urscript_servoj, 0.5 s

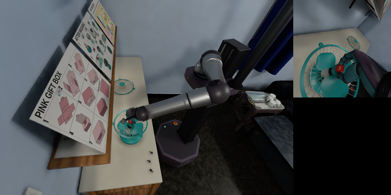R joints -51 83 -55 82 30 45 87, 579 42 178, 0 0 -100, 15 -99 0, 23, tips 17 26 124, 24 65 125, 6 64 124, -10 40 59, -21 40 54. Torso joints 896. Base. Camera 730 540 957, -30 -62 -73, -93 37 8
servoj([-0.8965, 1.4454, -0.9664, 1.4321, 0.5308, 0.7796, 1.5165])
rq_move(193)
set_thumb([0.017, 0.026, 0.124])
set_index([0.024, 0.065, 0.125])
set_middle([0.006, 0.064, 0.124])
set_ring([-0.010, 0.040, 0.059])
set_little([-0.021, 0.040, 0.054])
set_torso([0.896])
set_base([0.000, 0.000, 0.0000])

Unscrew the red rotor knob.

servoj([-0.6633, 1.1525, -0.5845, 1.7550, 0.2674, -0.0580, 0.7692])
rq_move(233)
set_thumb([0.014, 0.047, 0.117])
set_index([0.022, 0.054, 0.122])
set_middle([0.006, 0.057, 0.122])
set_ring([-0.010, 0.041, 0.057])
set_little([-0.021, 0.041, 0.051])
set_base([0.000, 0.000, -0.0001])
